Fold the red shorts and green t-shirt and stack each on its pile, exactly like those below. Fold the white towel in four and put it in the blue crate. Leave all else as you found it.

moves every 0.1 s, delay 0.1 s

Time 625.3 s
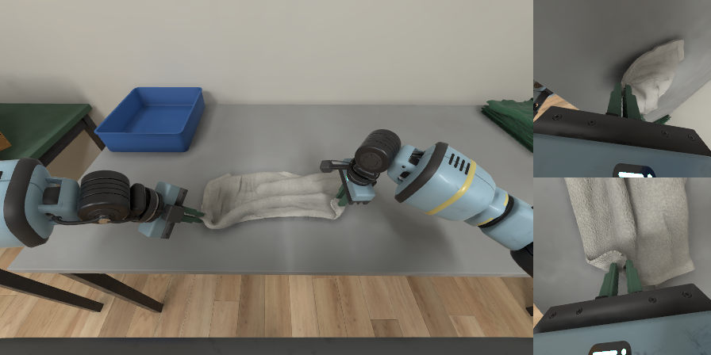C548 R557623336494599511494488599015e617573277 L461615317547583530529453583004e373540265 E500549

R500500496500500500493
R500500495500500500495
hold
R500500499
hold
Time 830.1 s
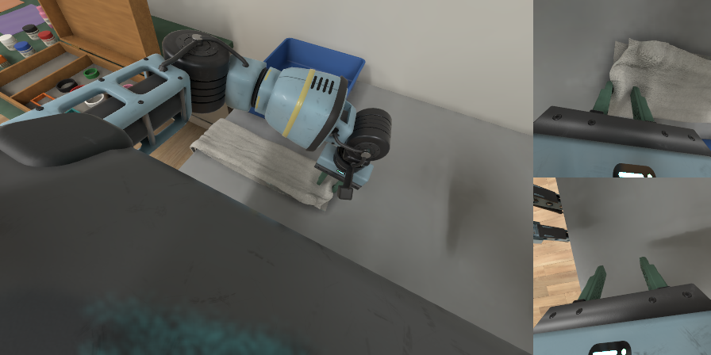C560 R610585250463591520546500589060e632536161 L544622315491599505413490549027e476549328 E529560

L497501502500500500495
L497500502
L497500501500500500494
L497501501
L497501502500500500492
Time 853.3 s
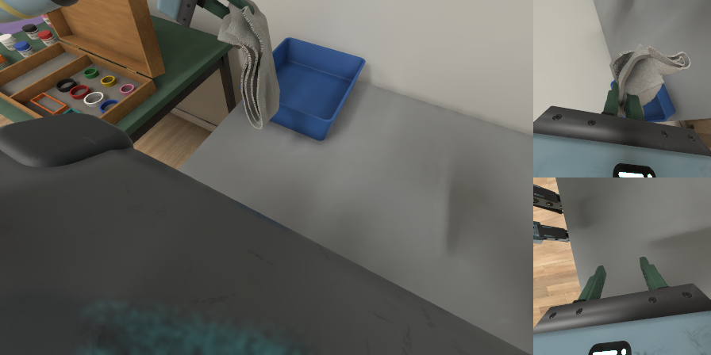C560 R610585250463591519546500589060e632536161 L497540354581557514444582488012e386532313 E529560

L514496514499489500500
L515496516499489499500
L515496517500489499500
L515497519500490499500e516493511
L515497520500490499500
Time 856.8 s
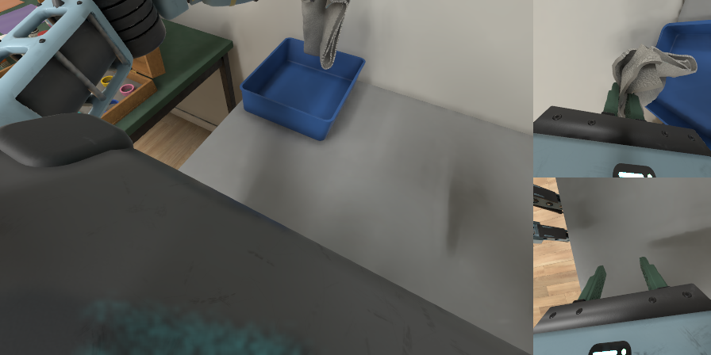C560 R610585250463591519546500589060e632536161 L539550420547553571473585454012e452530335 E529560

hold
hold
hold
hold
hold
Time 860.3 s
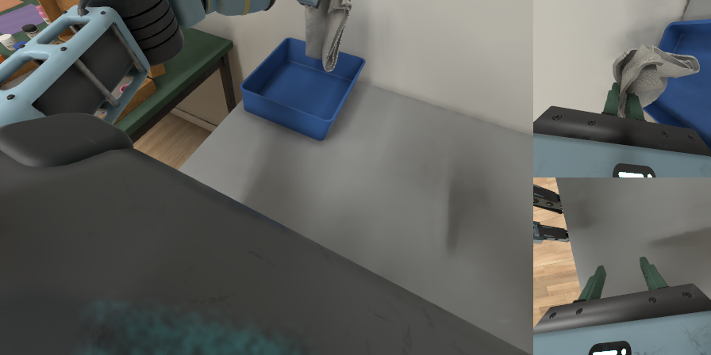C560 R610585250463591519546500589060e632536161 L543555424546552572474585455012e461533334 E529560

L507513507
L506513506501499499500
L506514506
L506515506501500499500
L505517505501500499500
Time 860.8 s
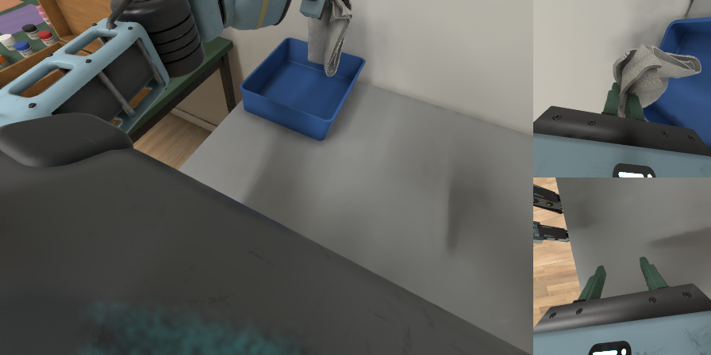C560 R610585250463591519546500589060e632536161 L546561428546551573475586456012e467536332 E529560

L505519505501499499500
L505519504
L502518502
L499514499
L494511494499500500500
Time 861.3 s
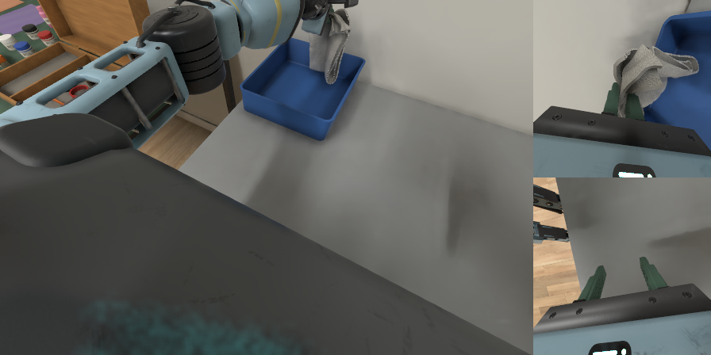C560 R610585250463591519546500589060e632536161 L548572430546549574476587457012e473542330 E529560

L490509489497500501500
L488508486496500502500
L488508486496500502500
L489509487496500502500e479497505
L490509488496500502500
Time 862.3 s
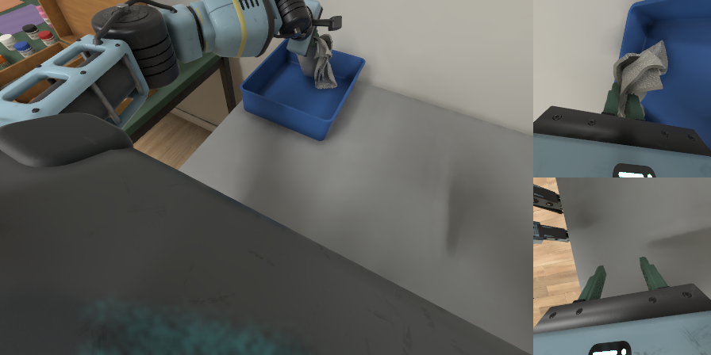C560 R610585250463591520546500589060e632536161 L538583417542561567470579447012e452543335 E529560

L493509490496500502500
L493509490496500502500
L493509490495500502500
L494509491496500502500
L494508493497500502500
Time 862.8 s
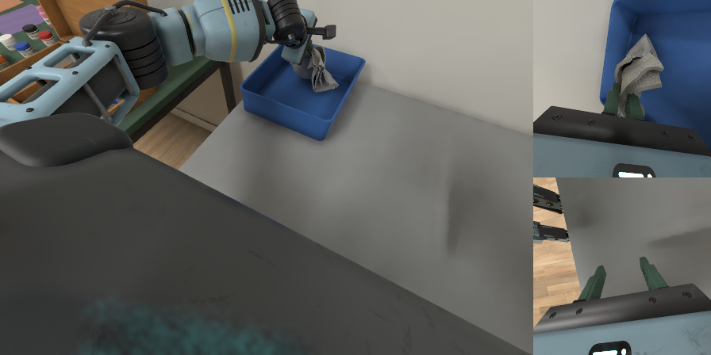C560 R610585250463591520546500589060e632536161 L534587412540567563467574442012e448543335 E529560

L495508493497500502500
L496507493497500502500
L496507494497500502500
L497506495497500501500
L498503497
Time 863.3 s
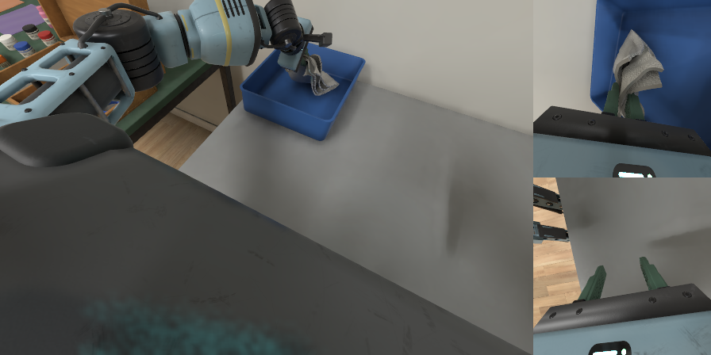C560 R610585250463591520546500589060e632536161 L532591408538571559465570438012e446544335 E529560

hold
hold
hold
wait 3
L499502497499500501500
L499504494498500501500
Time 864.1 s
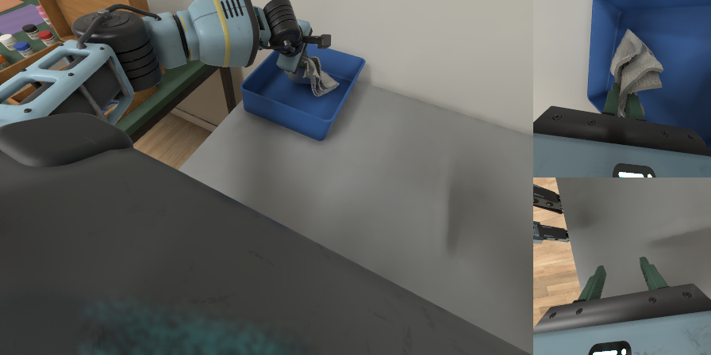C560 R610585250463591520546500589060e632536161 L531592407538572558464569437012e445544335 E529560

L499505492497500502500
L499505491497500502500
L499506490497500502500
L498507490496500502500e498497500
L498507489496500502500
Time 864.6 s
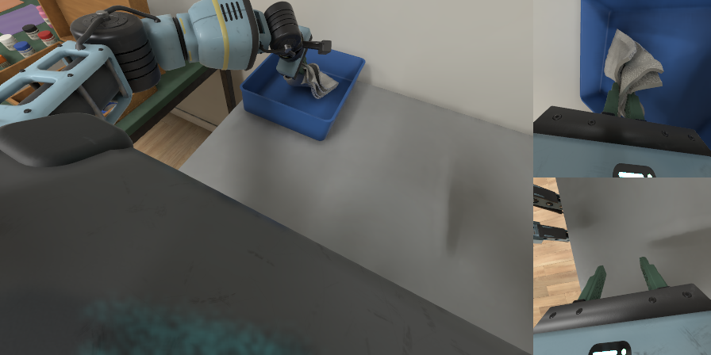C560 R610585250463591519546500589060e632536161 L530596402535576554462565434012e444544335 E529560

L498507489496500502500
L498509488495500503500
L498508488495500503500
L498508488496500503500
L497508488495499503500
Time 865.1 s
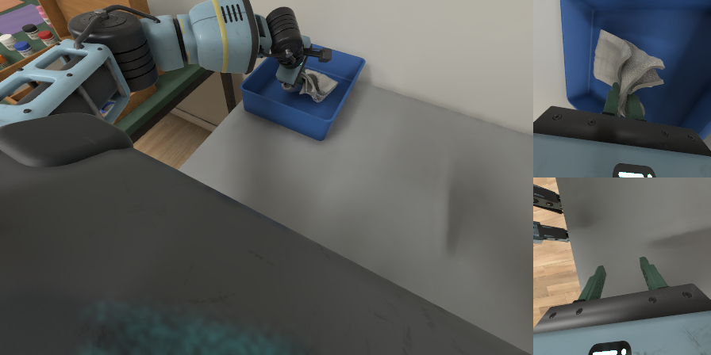C560 R610585250463591520546500589060e632536161 L529599396532581549460558430012e444544335 E529560

L497508487495499503500
L498508487495500503500
L498508489495500504500
L499508490495500503500
L499509492496500503500
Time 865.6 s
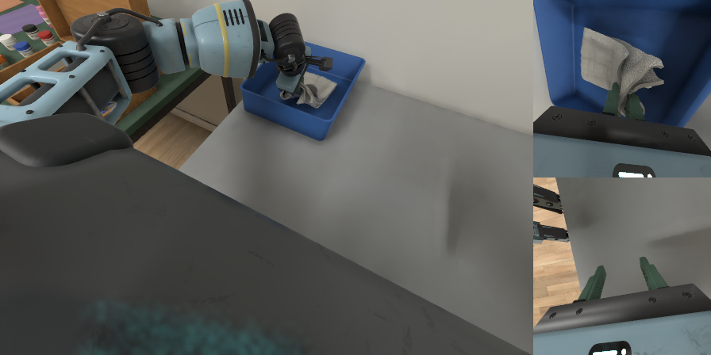C560 R610585250463591520546500589060e632536161 L528604390527587542457550425012e444545335 E529560

L499509493496500503500
L499509495
L499509496497500502500
L499509497497500502500
L500507498498500501500
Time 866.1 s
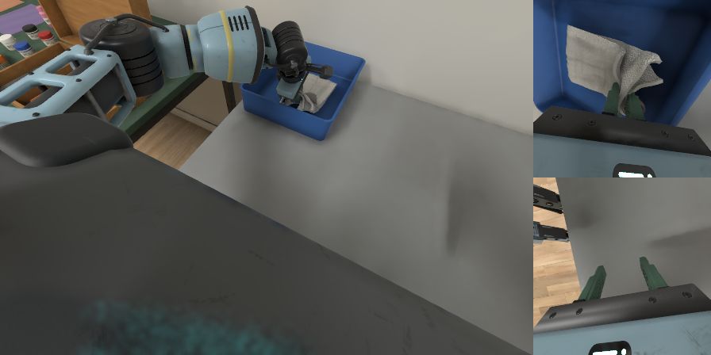C560 R610585250463591520546500589060e632536161 L528609387523590537455543422012e446547335 E529560

L500504498
L500501499
L500500500
hold
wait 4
L500500499498500501510
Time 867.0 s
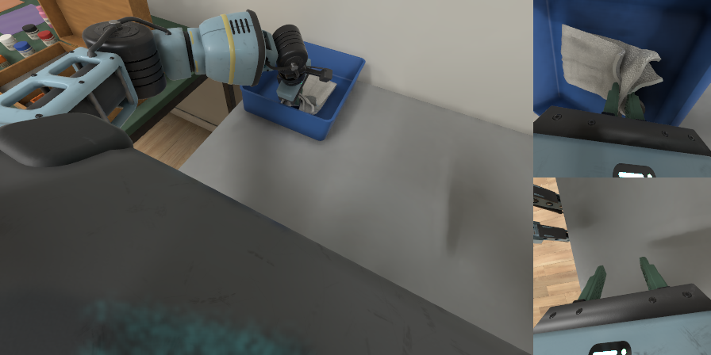C560 R610585250463591520546500589060e632536161 L528610386523590536455543421012e446548335 E529560

L499499498496500502518
L499498497496500503500
L498498497495500503513
L498498498496500502500
L499499498497500502500
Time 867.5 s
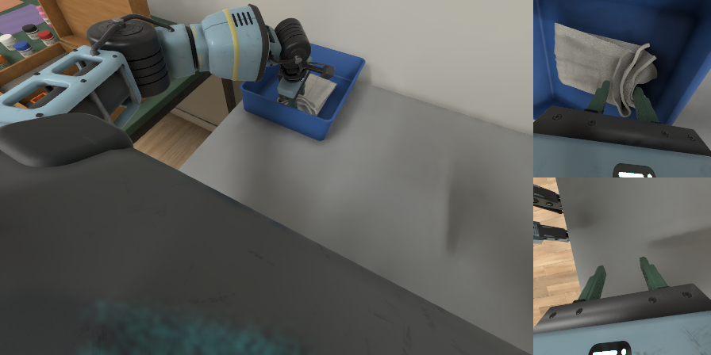C560 R610585250463591520546500589060e632536161 L527610385519594530454535419042e448547335 E529560

hold
L500499500499500501500
L499497499498500501500
L498495498498500501500
L498494496497500502500
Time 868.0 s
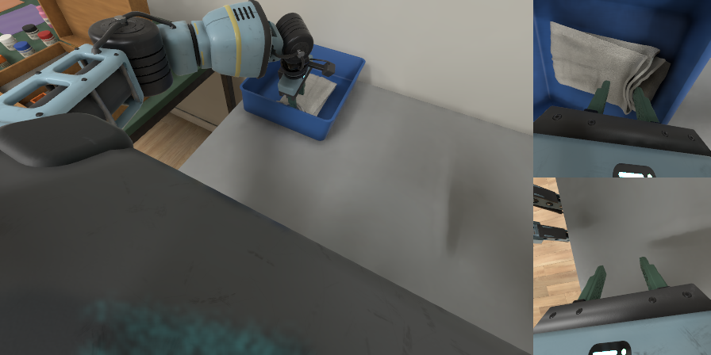C560 R610585250463591520546500589060e632536161 L527609384517595526453531418042e450546335 E529560

L498493495496500502500
L498491495496500502500
L496490495497500502500
L496489495497500502500
L496488494
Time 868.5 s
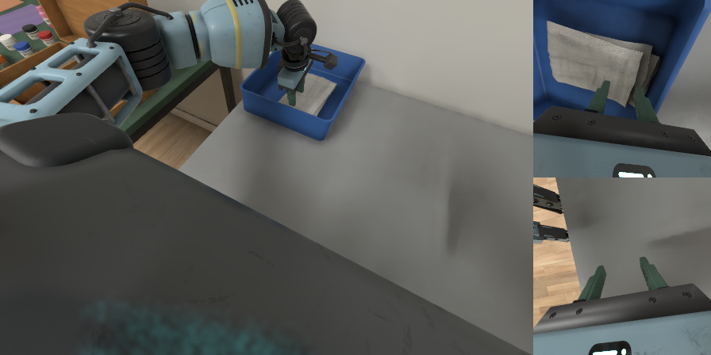C560 R610585250463591520546500589060e632536161 L525604381514597520452524416042e450544335 E529560

L496486493498500501500
L496484492498500501503e495488501
L497484493500500500500
L496484494502501499504
L496484495502502499500
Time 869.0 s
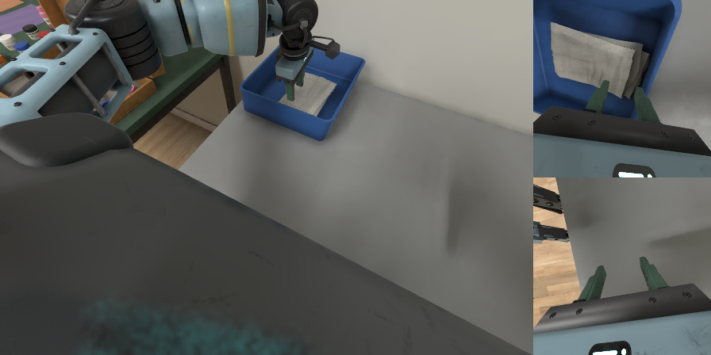C560 R610585250463591520546500589060e632536161 L523596378513597518452522415047e447539335 E529560

L496484496502501499503
L496484496502501499500
L496483496503502498500
L496484496503502498500
L497484496503502498504
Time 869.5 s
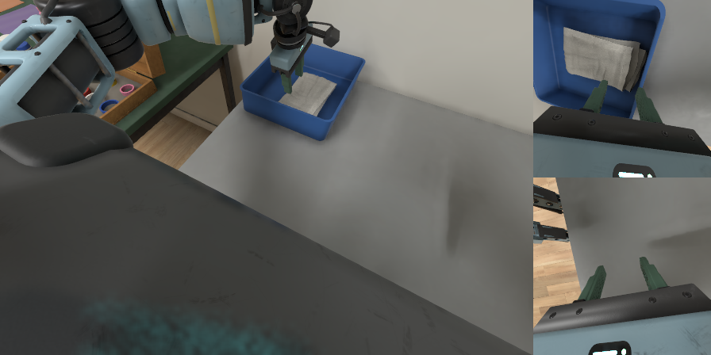C560 R610585250463591520546500589060e632536161 L521587375516596523450528418050e441535336 E529560

L498484497503502498500
L498485497503502498500
L497486497503501498500
L497486498503501498504
L497487498502502498500
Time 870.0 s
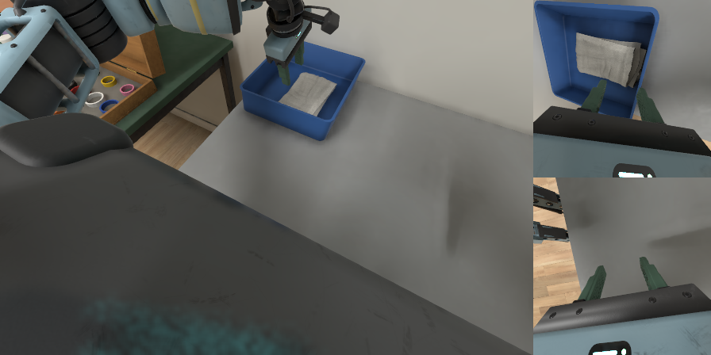C560 R610585250463591520546500589060e632536161 L520578373521594528448535422058e435532335 E529560

L498488498502502499500
L499489498502501499500
L499489499502501498500
L498491500502501499500
L498493499502501499503
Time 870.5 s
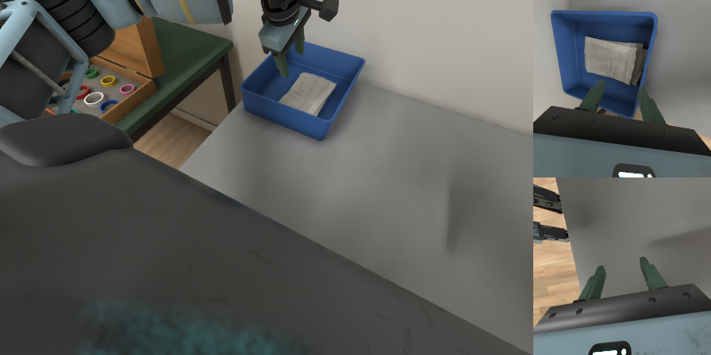C560 R610585250463591520546500589060e632536161 L518571373524592531447540425058e432530335 E529560

L499496499
hold
hold
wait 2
L501504502498500501497
L502508505497499502496
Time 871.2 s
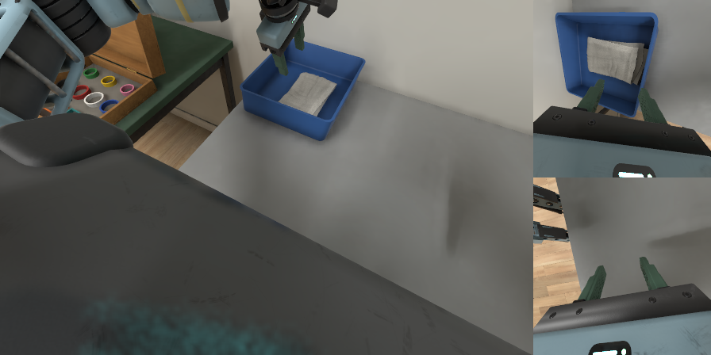C560 R610585250463591520546500589060e632536161 L518570372525591532447541426061e431529334 E529560

L503511507496499503500
L503512507496499504497
L503514507495498504500
L503516508495498504500
L504517508494498505500
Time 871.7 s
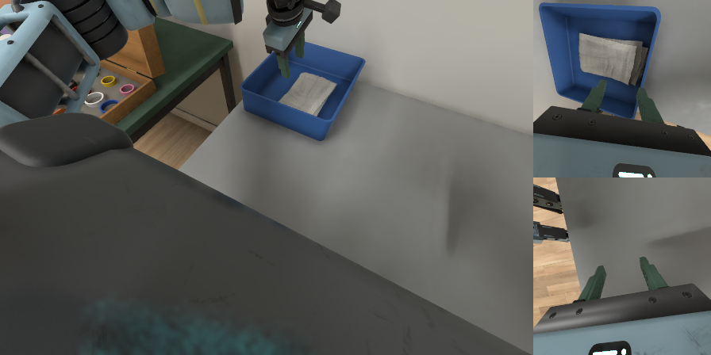C560 R610585250463591520546500589060e632536161 L520576376519595525447532422054e437531335 E529560

L504518507494498505495
L503519507494498504500
L502520506494498505500
L502520505494498505500
L503520505495498504497
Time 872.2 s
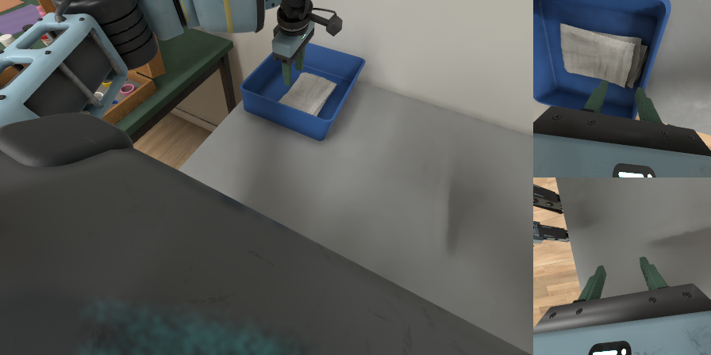C560 R610585250463591519546500589060e632536161 L521586380509599514447517417049e448535335 E529560

L503520505496498503500
L502520504496498502500
L501519504496499502500
L501518503497499502500
L502515502498499502500
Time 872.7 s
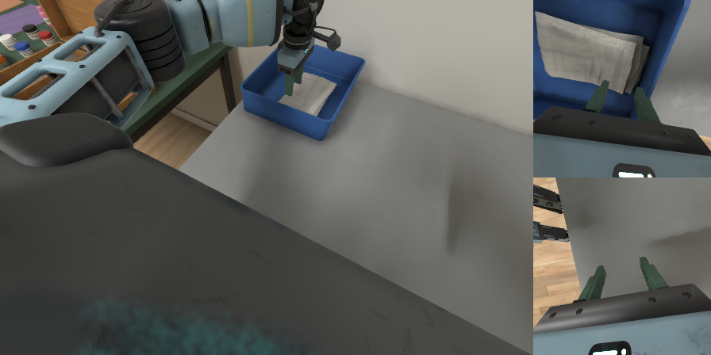C560 R610585250463591520546500589060e632536161 L522598382503600505450505414046e460541334 E529560

L501512501498499501497
L500507500499499501497
L500502500
L501500500500500500500
hold
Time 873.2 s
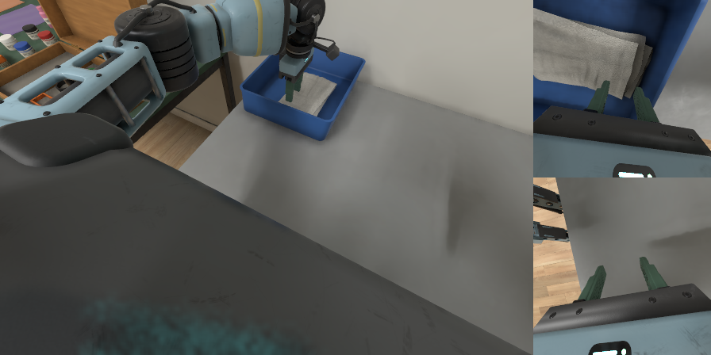C560 R610585250463591520546500589060e632536161 L523603383501600502451503413043e463542333 E529560

hold
hold
L500503501
L499507501
L499511501
L499512501
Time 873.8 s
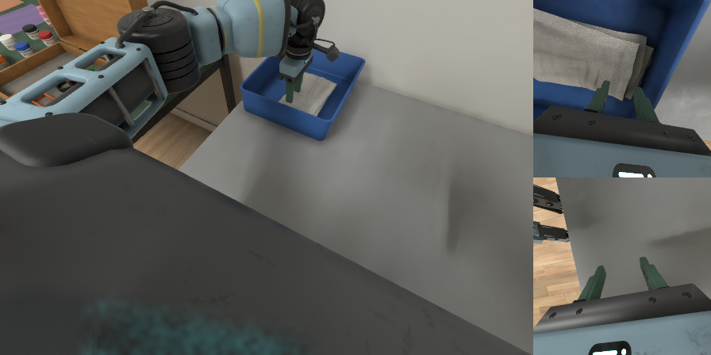C560 R610585250463591520546500589060e632536161 L523604383501600502451503413043e463543333 E529560

L500513500
L500514501
L500514501
L500514500
L500513500
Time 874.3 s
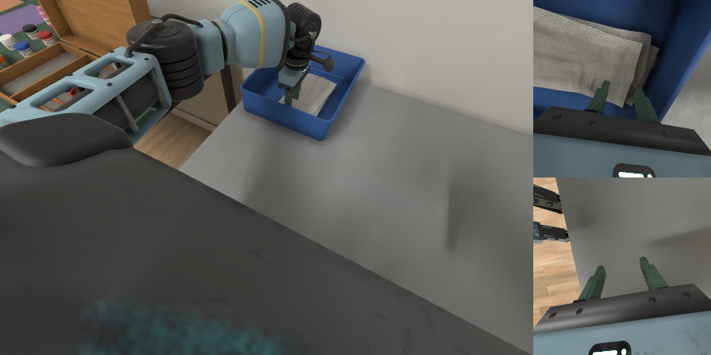C560 R610585250463591520546500589060e632536161 L523612383501600502451503413043e464547332 E529560

L500512500
L500510500
L500509500
L500505500
hold
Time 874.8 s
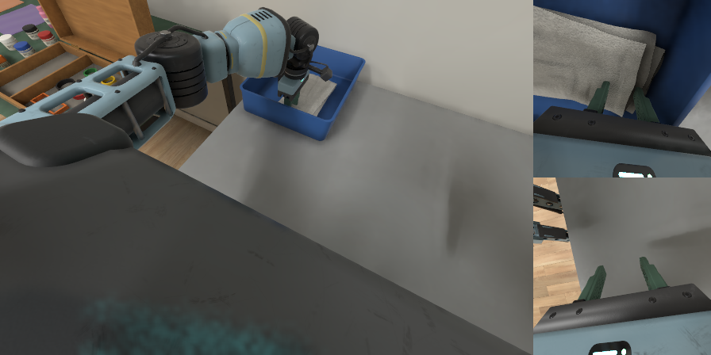C560 R610585250463591520546500589060e632536161 L523618383501600502451503413043e465550331 E529560

hold
L500500501500500500495
L501501502500500500490
L502501503
L502501503500500500493
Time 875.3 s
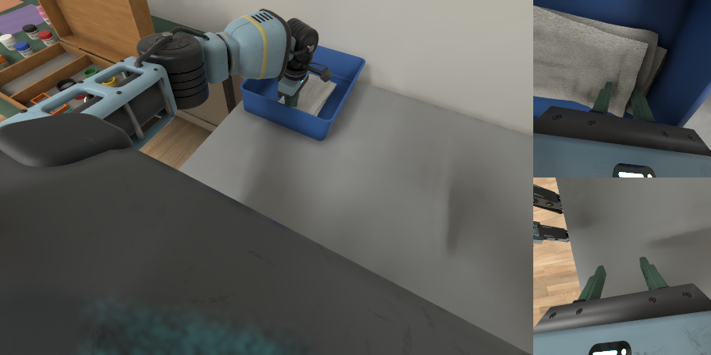C560 R610585250463591520546500589060e632536161 L523618384501600502451503413033e467550331 E529560

L502500503
L502500502500500500495
L501500503
L501501503500500500494
L502501503
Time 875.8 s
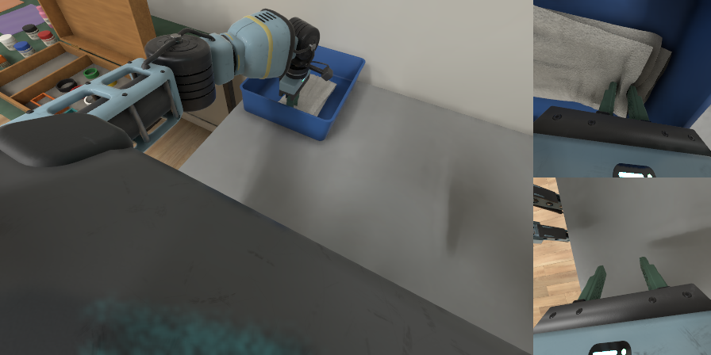C560 R610585250463591520546500589060e632536161 L524618385501600502451503413021e470550330 E529560

L502501502500500500492
L502500504500500500492
L503500505500500500495
L502501503500500500495
hold
